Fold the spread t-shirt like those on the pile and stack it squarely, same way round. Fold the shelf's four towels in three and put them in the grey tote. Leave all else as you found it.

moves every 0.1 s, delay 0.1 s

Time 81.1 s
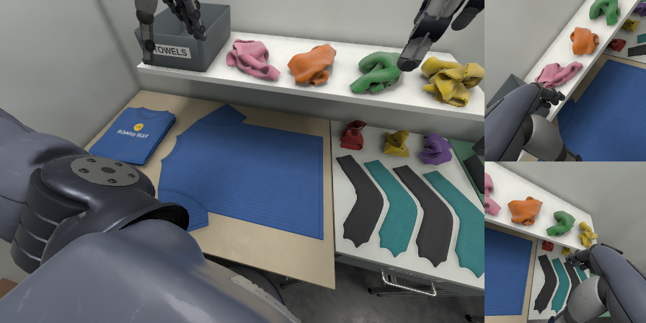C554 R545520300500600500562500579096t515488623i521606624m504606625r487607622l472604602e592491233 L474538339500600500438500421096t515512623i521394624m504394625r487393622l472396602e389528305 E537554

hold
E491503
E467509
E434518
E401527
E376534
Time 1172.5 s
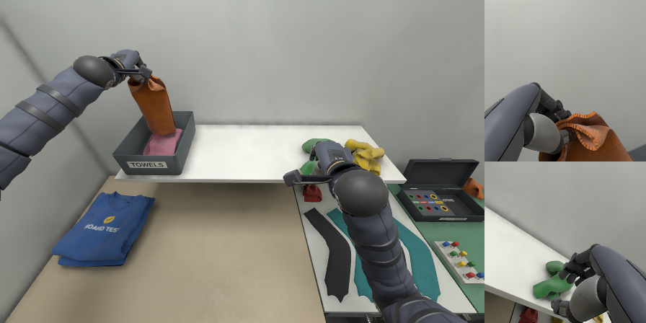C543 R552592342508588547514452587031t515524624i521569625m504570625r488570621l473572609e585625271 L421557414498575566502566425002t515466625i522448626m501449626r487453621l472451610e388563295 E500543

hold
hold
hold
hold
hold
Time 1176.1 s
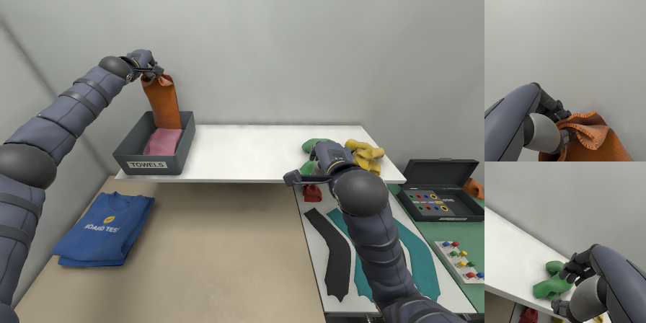C543 R552592342508588547514452587031t515524624i521569625m504570625r488570621l473572609e585625271 L423561434500574568500568426002t515466625i522448626m501449626r487453621l472451610e405560308 E500543

L500512491495501500500
L499515487494502500500e487502491
L499517482492501500500e484500490
L499515478491500500500
L500515476490500500500
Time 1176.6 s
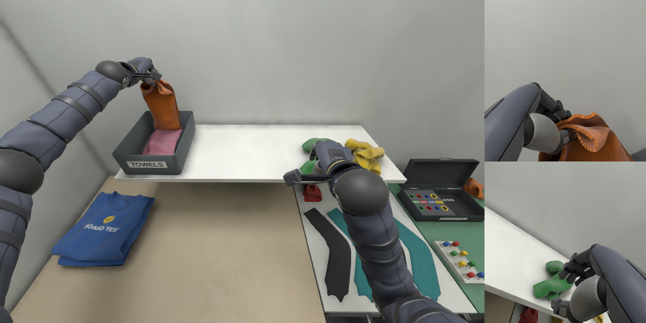C543 R552592342508588547514452587031t515524624i521569625m504570625r488570621l473572609e585625271 L423567430501579562498562422002t515466625i522448626m501449626r487453621l472451610e400561304 E500543

L500516476490500500500
L500516476490500500500
L500516476490500500500
L500517477490501500500
L500518479491501500500
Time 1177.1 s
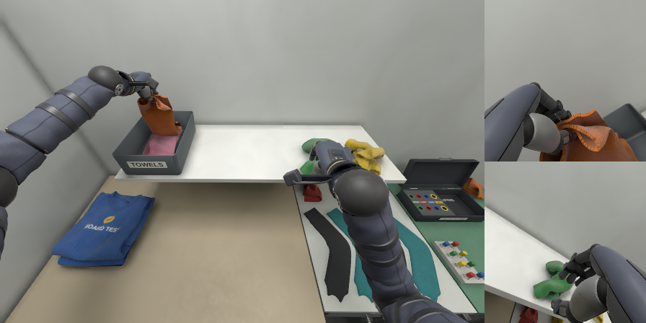C543 R552592342508588547514452587031t515524624i521569625m504570625r488570621l473572609e585625271 L422576416501588547499547412002t515466625i522448626m501449626r487453621l472451610e392563298 E500543

L500520480491500500500
L500521480491500500500
L500521481491500500500
L500522482491500500500e493501492
L500522482491500500500e494500494
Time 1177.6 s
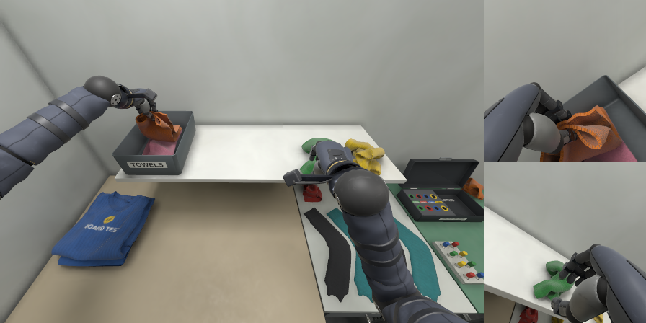C543 R552592342508588547514452587031t515524624i521569625m504570625r488570621l473572609e585625271 L422587404501595532498532405002t515466625i522449626m501450625r487453621l472451610e387565294 E500543

L500523483491500500500
L500524484490500500500
L500524485490500500500
L500522487490500500500
L500520490491500500500
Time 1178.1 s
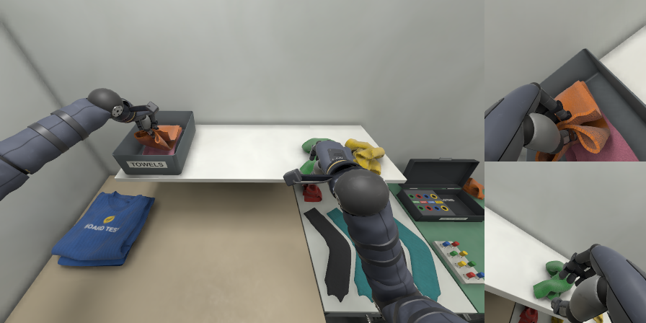C543 R552592342508588547514452587031t515524624i521569625m504570625r488570621l473572609e585625272 L422599395501599515498515401002t516466625i522449626m502450625r487453621l472451610e385566291 E500543

L500515493494500500500
L500510495496500500500
hold
L500501499499500500500
hold
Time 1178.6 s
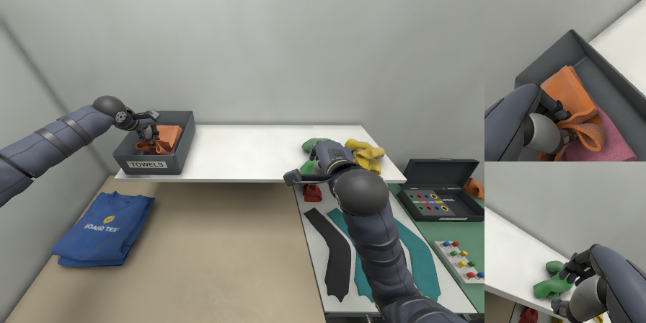C543 R552592342508588547514452587031t515524624i521569625m504570625r488570621l473572609e585625271 L422608390500600504498504400002t516466625i522449626m502450625r487453621l472451610e385567292 E500543

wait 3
L502500498
L504502496501500500500
L504503495502500500500
L504502495502500500500
hold
